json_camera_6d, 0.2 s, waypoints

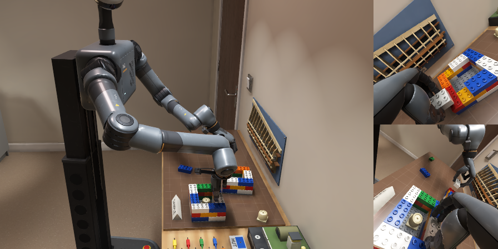R 112 261 1210, -2 92 39, 7 -39 92, 42, tips 17 17 124, 26 76 125, 6 76 125, -13 40 66. L 180 143 1473, -1 92 39, -100 -3 4, 28, tips 16 -24 123, 25 -69 125, 6 -68 124, -13 -42 59. Base. Camera 825, 2 -92 -40
{"right": {"position": [0.112, 0.261, 1.210], "rotation": [-0.997, -0.046, 0.056, 0.070, -0.389, 0.919], "gripper": 0.042, "thumb": [0.017, 0.017, 0.124], "index": [0.026, 0.076, 0.125], "middle": [0.006, 0.076, 0.125], "ring": [-0.013, 0.040, 0.066]}, "left": {"position": [0.180, 0.143, 1.473], "rotation": [-0.045, 0.393, -0.918, -0.999, -0.028, 0.037], "gripper": 0.028, "thumb": [0.016, -0.024, 0.123], "index": [0.025, -0.069, 0.125], "middle": [0.006, -0.068, 0.124], "ring": [-0.013, -0.042, 0.059]}, "base": [0.000, 0.000, 0.000]}

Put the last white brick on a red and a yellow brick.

{"right": {"position": [0.112, 0.261, 1.210], "rotation": [-0.997, -0.046, 0.056, 0.070, -0.389, 0.919], "gripper": 0.042, "thumb": [0.017, 0.017, 0.124], "index": [0.027, 0.076, 0.125], "middle": [0.006, 0.076, 0.125], "ring": [-0.013, 0.040, 0.066]}, "left": {"position": [0.179, 0.157, 1.444], "rotation": [-0.070, 0.391, -0.918, -0.998, -0.036, 0.060], "gripper": 0.013, "thumb": [0.017, -0.030, 0.122], "index": [0.026, -0.065, 0.124], "middle": [0.006, -0.065, 0.123], "ring": [-0.013, -0.042, 0.059]}, "base": [0.000, 0.000, 0.000]}
